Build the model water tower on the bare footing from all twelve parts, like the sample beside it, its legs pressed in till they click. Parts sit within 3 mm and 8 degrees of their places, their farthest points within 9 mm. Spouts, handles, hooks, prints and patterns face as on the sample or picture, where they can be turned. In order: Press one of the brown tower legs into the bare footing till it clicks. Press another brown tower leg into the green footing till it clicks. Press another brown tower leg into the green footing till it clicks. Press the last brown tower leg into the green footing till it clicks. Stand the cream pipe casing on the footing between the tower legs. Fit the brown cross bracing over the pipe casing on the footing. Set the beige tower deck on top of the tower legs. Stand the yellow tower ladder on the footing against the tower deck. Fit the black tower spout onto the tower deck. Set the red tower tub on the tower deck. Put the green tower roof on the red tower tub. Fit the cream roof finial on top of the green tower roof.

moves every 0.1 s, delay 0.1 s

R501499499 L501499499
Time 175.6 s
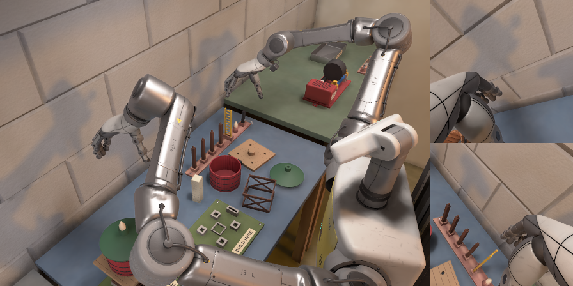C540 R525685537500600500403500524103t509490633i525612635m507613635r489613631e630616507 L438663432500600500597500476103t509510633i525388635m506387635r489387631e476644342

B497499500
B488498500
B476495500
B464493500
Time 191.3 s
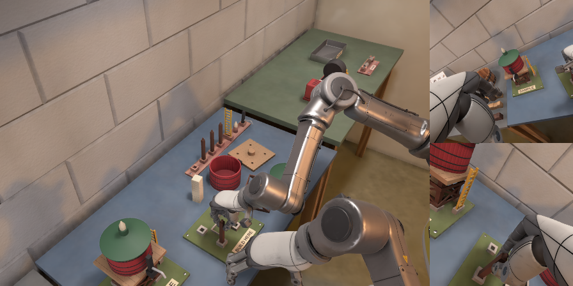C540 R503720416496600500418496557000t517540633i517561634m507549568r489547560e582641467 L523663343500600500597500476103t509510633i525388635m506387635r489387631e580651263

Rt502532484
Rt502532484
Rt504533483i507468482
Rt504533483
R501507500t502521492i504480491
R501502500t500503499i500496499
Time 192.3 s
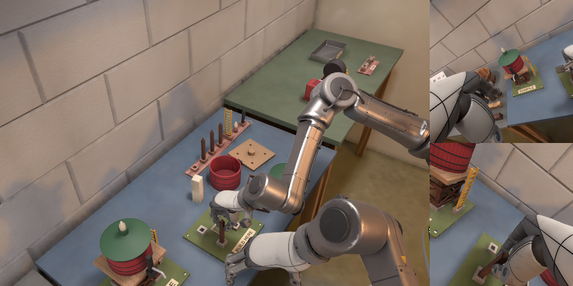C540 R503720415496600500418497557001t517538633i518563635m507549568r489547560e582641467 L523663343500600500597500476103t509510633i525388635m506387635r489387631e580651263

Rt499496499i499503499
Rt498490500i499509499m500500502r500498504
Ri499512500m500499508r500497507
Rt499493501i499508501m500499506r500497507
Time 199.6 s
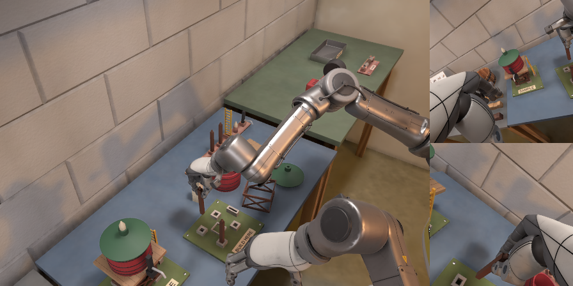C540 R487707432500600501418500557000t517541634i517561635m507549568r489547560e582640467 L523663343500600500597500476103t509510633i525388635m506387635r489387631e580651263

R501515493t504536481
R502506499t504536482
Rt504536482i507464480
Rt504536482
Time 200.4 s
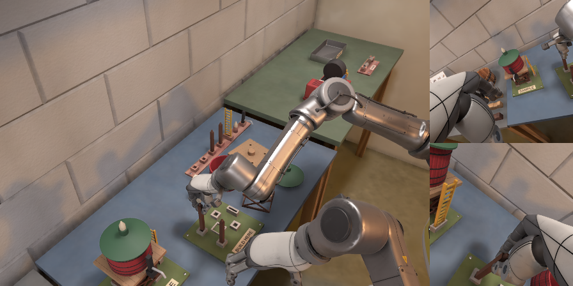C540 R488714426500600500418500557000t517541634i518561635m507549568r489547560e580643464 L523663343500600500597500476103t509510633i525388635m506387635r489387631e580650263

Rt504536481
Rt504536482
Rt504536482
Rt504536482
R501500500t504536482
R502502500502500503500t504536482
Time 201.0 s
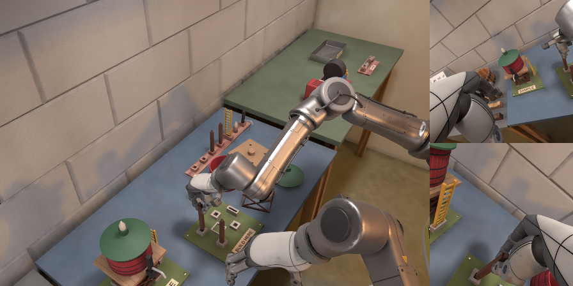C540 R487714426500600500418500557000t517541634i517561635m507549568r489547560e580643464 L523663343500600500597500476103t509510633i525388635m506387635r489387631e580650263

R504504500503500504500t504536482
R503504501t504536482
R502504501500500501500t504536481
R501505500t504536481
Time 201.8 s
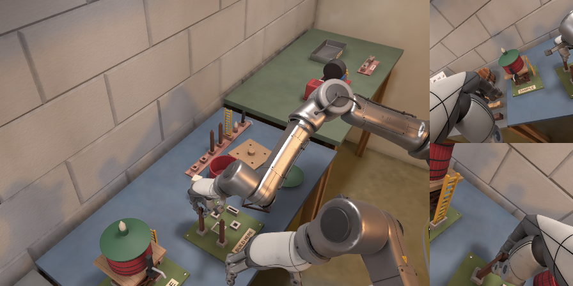C540 R488718426497600503418496557000t517541634i517561635m507549568r489547560e580645465 L523663343500600500597500476103t509510633i525388635m506387635r489387631e580650263

R501505500t504536482
R502505501t504536482
R502506501t504536482
R501508500t504535482
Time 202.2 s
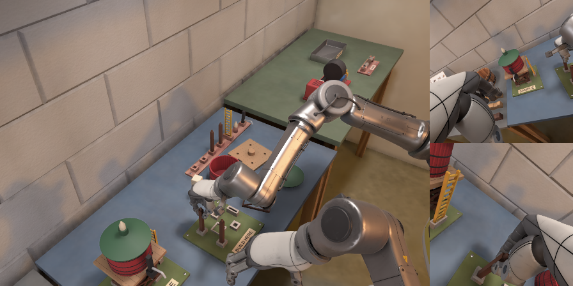C540 R488720426496600503418495557000t517541634i517561635m507549568r489547560e579646465 L523663343500600500597500476103t509510633i525388635m506387635r489387631e580650263

R501510500t504536482
R501511500t504535482
Rt504535482
Rt504536482
Rt504536482
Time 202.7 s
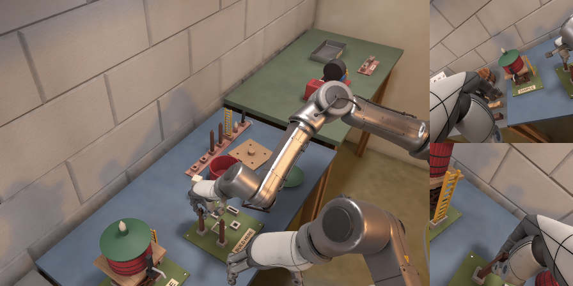C540 R488720426496600503418495557000t517541634i517561635m507549568r489547560e579646465 L523663343500600500597500476103t509510633i525388635m506387635r489387631e580651263

R502511501t504536482
Rt504536482
Rt504536482
R501508500t502519493i504481492
R501502500t500501500i500499500e499500496
R501500500t500499500i499500500e500498496
R501500500500500500500i498500500
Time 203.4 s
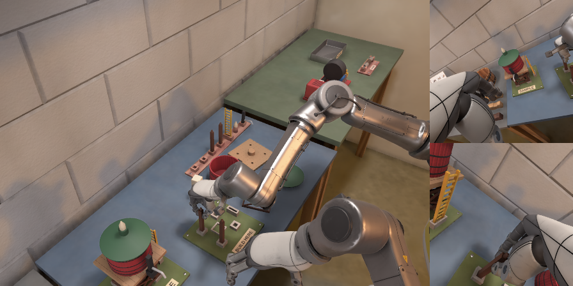C540 R488720426496600503418495557000t517540634i519563636m507549567r489547560e579646465 L523663343500600500597500476103t509510633i525388635m506387635r489387631e580651263

Rt500500499i499500499
Rt500500499i500501499
Rt499496499i499504499m500500501
Rt498490500i499509500m500500502r500498505
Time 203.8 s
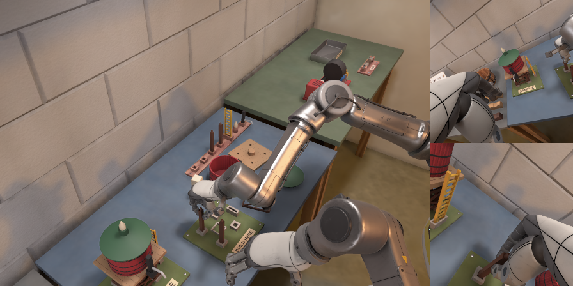C540 R488720426496600503418495557002t517538633i517564635m507549567r489547560e579645465 L523663343500600500597500476103t509510633i525388635m506387635r489387631e580651263

Rt498489501i499511500m500498508r500497507
Rt499493501i500506501m500499505r500497507
R501497501i500502500m499499507r500499506
R501488501m499500506
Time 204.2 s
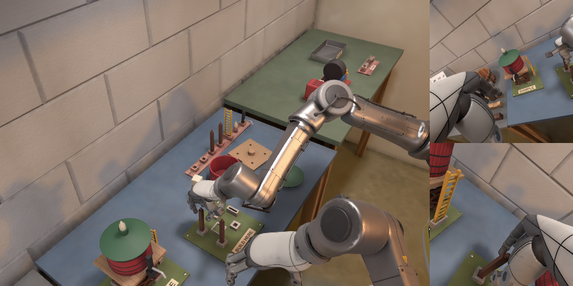C540 R488720426496600503418495557017t515528634i516575636m507547574r489544567e579645465 L523663343500600500597500476103t509510633i525388635m506387635r489387631e580650263

R501476502r500500503
R502466510
R503463521m500500502
R504474537e512488522
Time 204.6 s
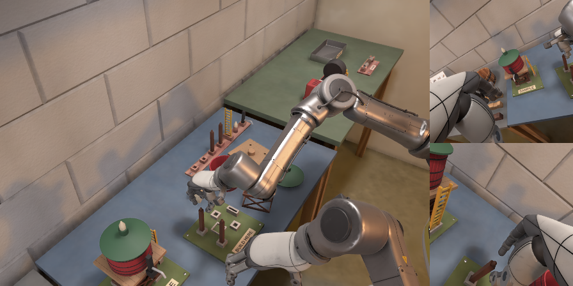C540 R488710429496600503418495557017t515527634i516574635m506547579r489543571e581641466 L523663343500600500597500476103t509510633i525388635m506387635r489387631e580650263

R505489551499500499500e513494530
R506499558e514500536
R506500559e514503536
R506500558500500499500e514504533
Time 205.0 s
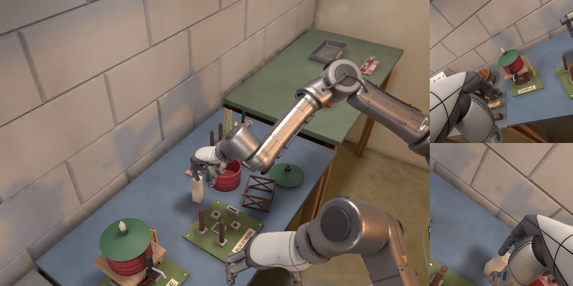C540 R489706449497600502418497557016t515528634i516574635m507546580r489543571e587637479 L523663343500600500597500476103t509510633i525388635m506387635r489387631e580651263

R506499558e514505531
R505499557e514506529
R505499558499500499500e514507527
R505499558e514507525
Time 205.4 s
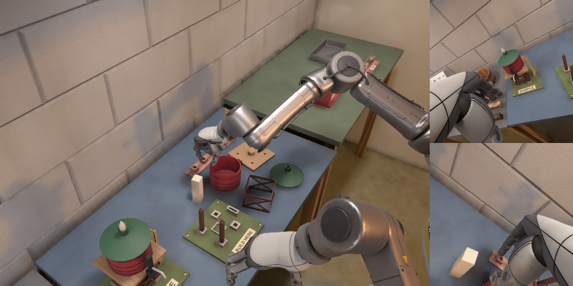C540 R491706473498600502418498557016t515528634i516574635m507546580r489543571e594638493 L523663343500600500597500476103t509510633i525388635m506387635r489387631e580651263

R506499558e514507523
R506500558e512509521
R506500558500500500500e511510519
R505499557e509510516
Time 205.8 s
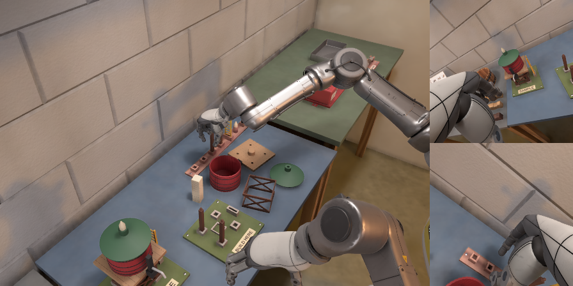C540 R493706497499600501418499557016t515528634i516574635m507546580r489543571e601641503 L523663343500600500597500476103t509510633i525388635m506387635r489387631e580651263

R505499555500500499500
R505499545
R504500533
R503499517
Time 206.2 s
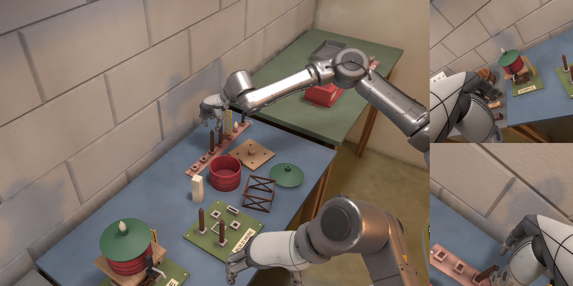C540 R494706518500600500418500557016t515528634i516574635m507546580r489543571e605644510 L523663343500600500597500476103t509510633i525388635m506387635r489387631e580651263

R501498505
R501498500500500500500
hold
hold
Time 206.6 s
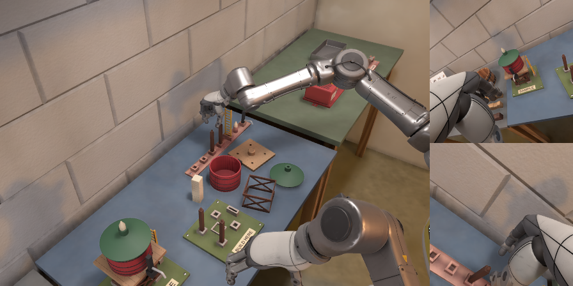C540 R495706521500600500418500557016t515528634i516574635m507546580r489543571e606645511 L523663343500600500597500476103t509510633i525388635m506387635r489387631e580651263

hold
hold
R501499499
R501499498
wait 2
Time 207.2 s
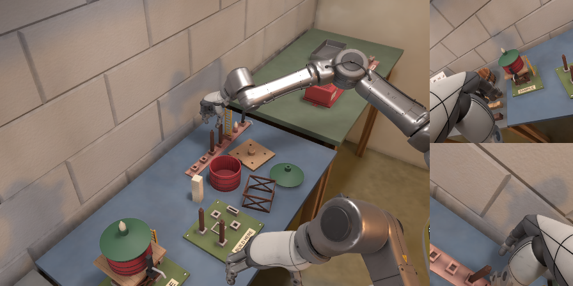C540 R495706521500600500418500557016t515528634i516574635m507546580r489543571e606645511 L523663343500600500597500476103t509510633i525388635m506387635r489387631e580651263

hold
R502508500t501503500i500498500
R502517500t501505500i500496500
R502524501e496511501
R501525500499500501500i500496500e495510500
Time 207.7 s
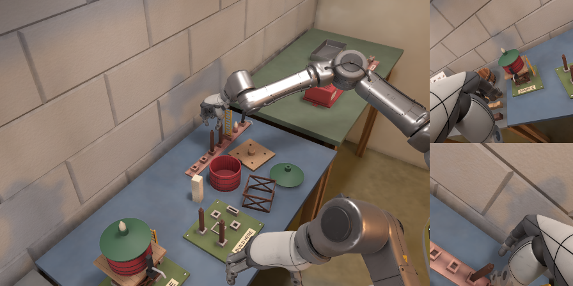C540 R495709521501600500418500557013t515530634i517573635m507546580r489543571e605647511 L523663343500600500597500476103t509510633i525388635m506387635r489387631e580651263

R502523500t501507498i501492498m500501499r500500499
R502519500t500500501i500499500m500501500r500500501
R501511500t500502500i499498500r500500501
Rt500501501i499499501r500500501
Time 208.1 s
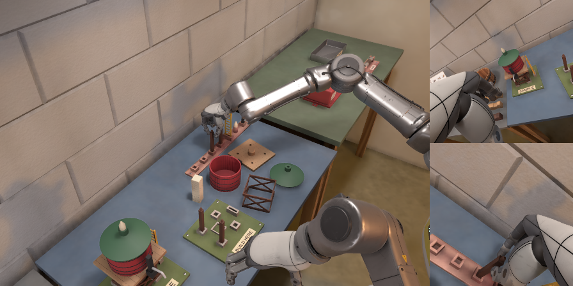C540 R495719521500600499418500557005t516536633i517567634m507547580r489543571e605650512 L523663343500600500597500476103t509510633i525388635m506387635r489387631e580651263

Rt501504500
Rt501504500i501496500
Rt501504500i501495500
Rt501504500
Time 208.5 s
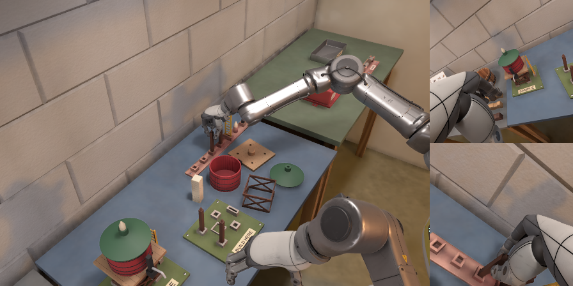C540 R495720521500600499418500557003t516537634i517565635m507547580r489543572e605651512 L523663343500600500597500476103t509510633i525388635m506387635r489387631e580651263

Rt500501500i500499500
Rt501515494i502486494m500500498r500500498
R501498500t503529487i505472486m500500496r500500497
R501488500t504537481i507465480r500500497
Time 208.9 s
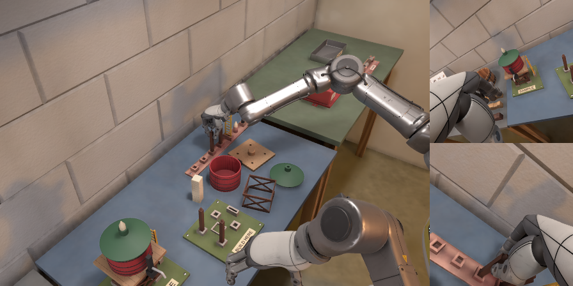C540 R495720521500600499418500557000t517539634i517563635m507547580r489543571e605651512 L523663343500600500597500476103t509510633i525388635m506387635r489387631e580651263

R502474497t504535481i507466481m500500497r500500497
R505463486t504535481m500500497r500500497
R507460472t504535482m500500497r500500497e503477492
R510466459t504534482m500500497r500500497e502476490
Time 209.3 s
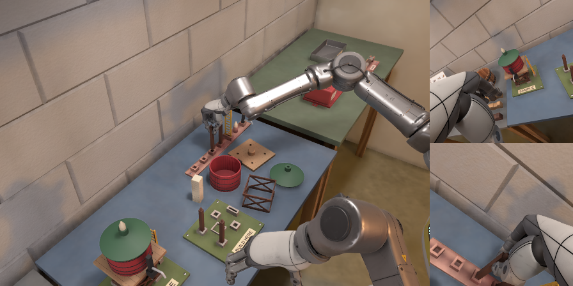C540 R495711519500600499418500557000t517541633i518562635m507548575r489543567e606647512 L523663343500600500597500476103t509510633i525388635m506387635r489387631e580651263

R511473451t504534482m500500497r500500497e501479489
R512482447t504535482m500500497r500501497e498483488
R512488445t504535482m500500497r500501497e496486487
R513494444t504534482m500500497e493488485
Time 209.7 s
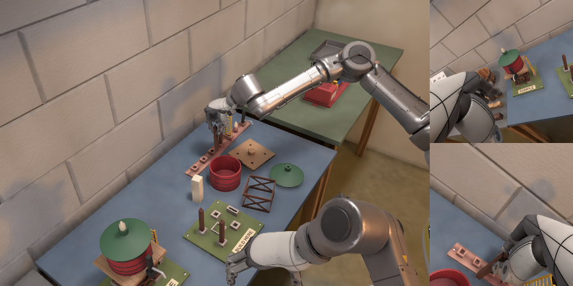C540 R499700500499600500418500557000t517541633i517562635m507548572r489544564e608637508 L523663343500600500597500476103t509510633i525388635m506387635r489387631e580651263

R513498443t504534482m500500497r500501498e491490484
R513500443t504534482m500501498e489491482
R513503444t504534482r499502499e487493480
R513507444t504534482e485495478
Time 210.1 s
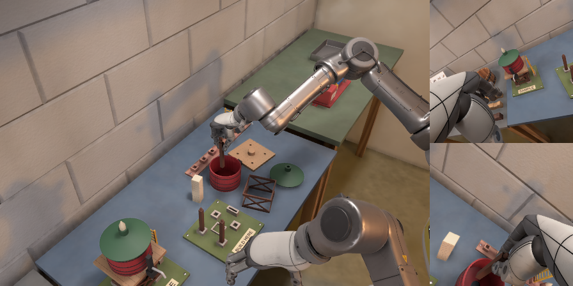C540 R504699476499600500418500557000t517541633i517562635m507548568r489545561e606632502 L523663343500600500597500476103t509510633i525388635m506387635r489387631e580651263

R513511445t504534483e483498477
R512514446t504534483e481500476
R512516446t504534483e480501474
R512517447t504534482e480502472
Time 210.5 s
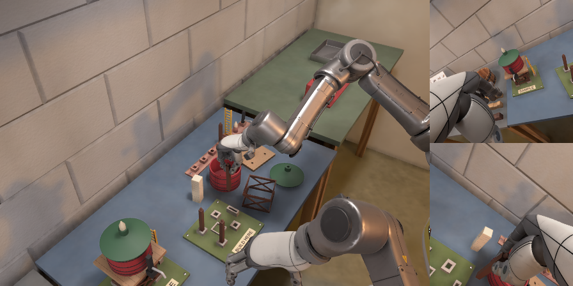C540 R509703453499600500418500557000t517541633i517562635m507549568r488547560e600630493 L523663343500600500597500476103t509510633i525388635m506387635r489387631e580651263

R512517450t504534482e481504472
R509518464t504534483e484507479
R506518480t504534483e488509488
R503512493t504534483
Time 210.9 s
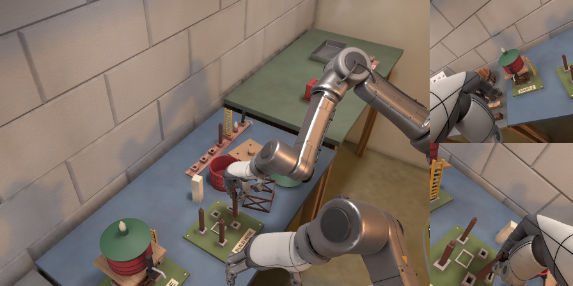C540 R514711433500600500418500557000t517541633i517562635m507549568r488547560e593631482 L523663343500600500597500476103t509510633i525388635m506387635r489387631e580651263

R502504499499499500500t504534483
Rt504534483
Rt504534483
Rt504534483
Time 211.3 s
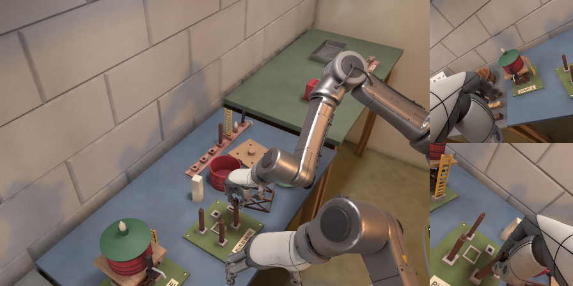C540 R514714431500600499417500556000t517541633i517562635m507549568r488547560e591632482 L523663343500600500597500476103t509510633i525388635m506387635r489387631e580650263

Rt504534483
R501499502t504534483
Rt504534483i507465481
R501499502t504534483
Rt504534483
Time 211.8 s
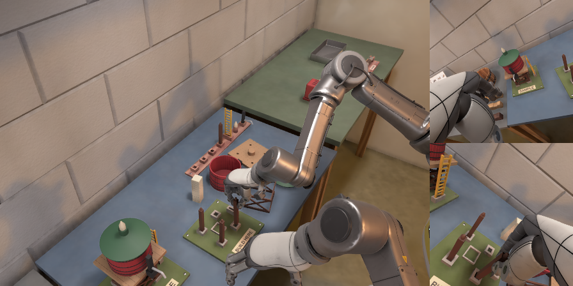C540 R514714431500600499417500556000t517541633i517562635m507549568r488547560e591632482 L523663343500600500597500476103t509510633i525388635m506387635r489387631e580650263

Rt504534482
Rt504534482
R502500500501500501500t504534482
R503502499503501504500t503534482
R503503499503501505500t503534482
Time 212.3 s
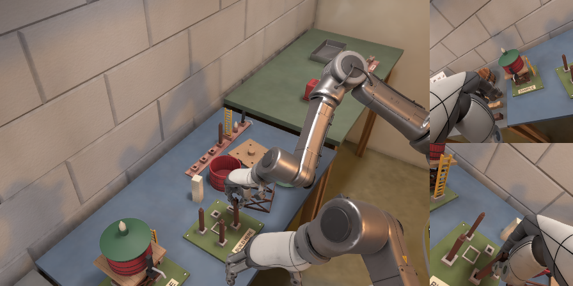C540 R514714431499600500417499556000t517541633i517562635m507549568r488547560e591632482 L523663343500600500597500476103t509510633i525388635m506387635r489387631e580650263

R502505500502500503500t503534482i507465480
R502506500t503534483
R501505500t503534483
R501505501t503534483
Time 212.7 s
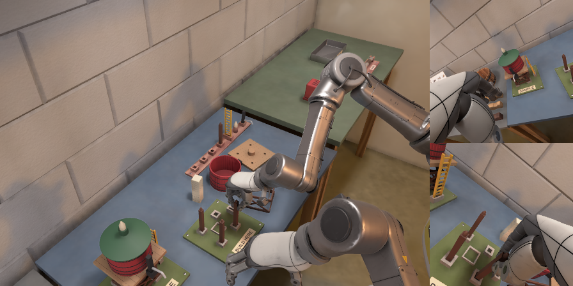C540 R514717431495600503418494557000t517541633i518562635m507549568r488547560e590633481 L523663343500600500597500476103t509510633i525388635m506387635r489387631e580650263

R501505501t503534482
R502505501t503534483
R501505500t503534483
R501505500t503534483
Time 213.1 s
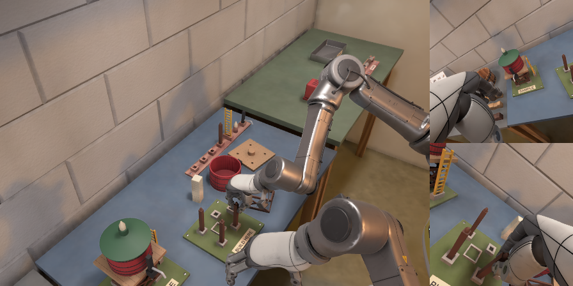C540 R515719431495600503418494557000t517541633i518562635m507549568r488547560e590635481 L523663343500600500597500476103t509510633i525388635m506387635r489387631e580650263

R501505501t503534483
R502506501t503534483
R502507501t503534483
R501509501t503534483
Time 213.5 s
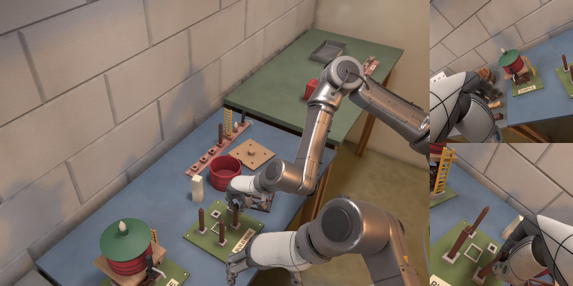C540 R514720431494600503418494557000t517542633i518562635m507549568r488547560e589636481 L523663343500600500597500476103t509510633i525388635m506387635r489387631e580650263

R501510501t503533483
Rt504534482i507466481
Rt504534482
Rt504534482
Rt503531485i506468483
R501506501t502515495i503485495e498501496
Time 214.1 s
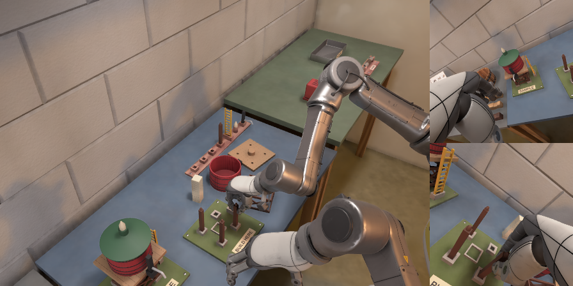C540 R514720431494600503418494557000t517542633i517562635m507549568r488547560e589636481 L523663343500600500597500476103t509510633i525388635m506387635r489387631e580651263

R501501501t500499500i499500500
R501500501500501499500i499500500
Ri499500500
Rt500500499i500500499
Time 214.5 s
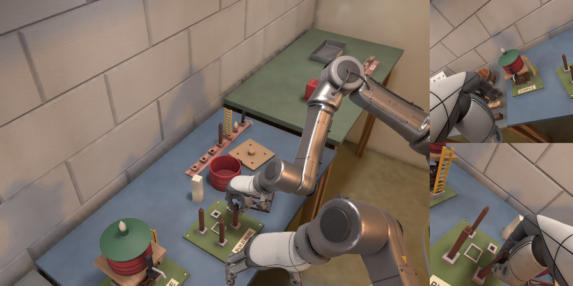C540 R514720431495600503418494557001t517539633i517564635m507549568r488547560e589635480 L523663343500600500597500476103t509510633i525388635m506387635r489387631e580651263

Rt500499500i500502500
Rt499494500i500506499m500499502r500499502
Rt498488501i499511500m500501504r500498505
Rt498490501m500500505r501497507
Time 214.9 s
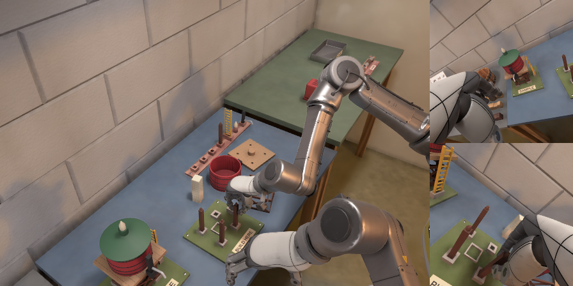C540 R514720431495600503418495557006t516536633i517567635m507548569r489546562e589635480 L523663343500600500597500476103t509510633i525388635m506387635r489387631e580651263

Ri499504501m500497506r501498507
R501498501m500498507r500499505
R501490501m500500504r500500503
R501479501m500501504r500500502
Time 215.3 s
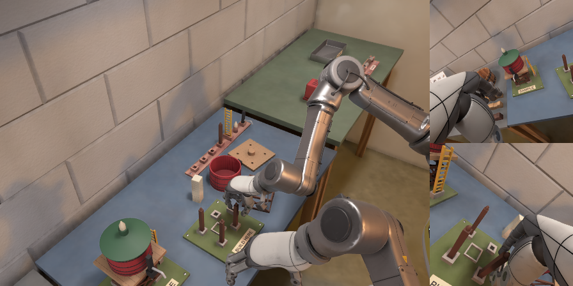C540 R514720431495600503418495557017t515528634i516575636m507546577r489543570e589635480 L523663343500600500597500476103t509510633i525388635m506387635r489387631e580651263

R501467506
R500460514e515482508
R498468530e518487517
R496483545499500499500e517497526
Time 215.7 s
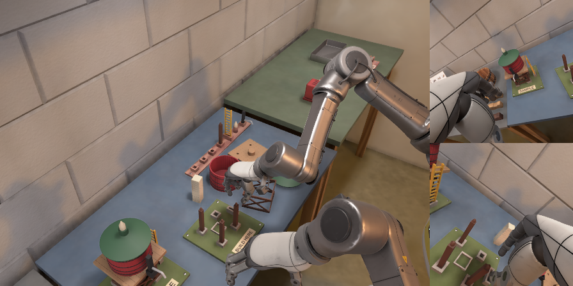C540 R514706435495600503418494557017t515527634i516574636m507547579r489543571e594629482 L523663343500600500597500476103t509510633i525388635m506387635r489387631e580651263

R495494554e517505532
R495496555e516506530
R496495554500500499500e516507527
R496495553e516507525
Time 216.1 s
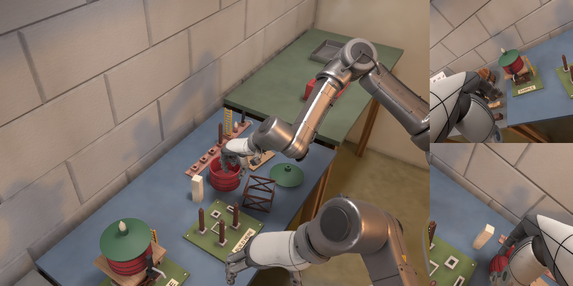C540 R511704456496600502418496557017t515527634i516574636m507547579r489543571e601629495 L523663343500600500597500476103t509510633i525388635m506387635r489387631e580651263

R496496554e515508523
R495495554500500500500e514508521
R495495554e513508519
R495495554500500500500e511508516
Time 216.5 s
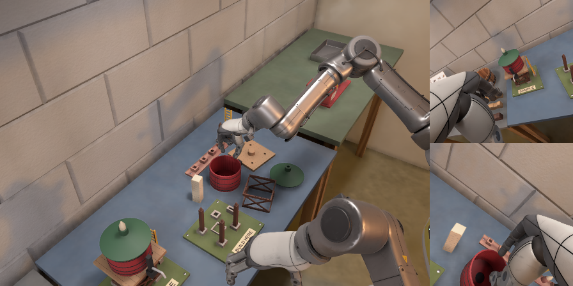C540 R509702479498600501418497557017t515527634i516574636m507547579r489543571e609632505 L523663343500600500597500476103t509510633i525388635m506387635r489387631e580651263

R495495554500500500500e510508514
R495495554
R496495554500500499500
R496495554
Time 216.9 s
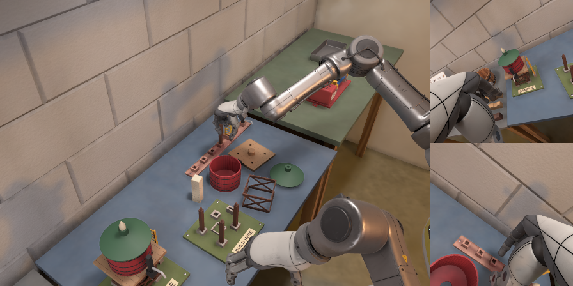C540 R506700501499600501418498557017t515527634i516574636m507547579r489543571e614635511 L523663343500600500597500476103t509510633i525388635m506387635r489387631e580651263

R495495554e500509506
R495496553499501500500e498510504
R496500547e495512503
R497508540500500500500e493515503
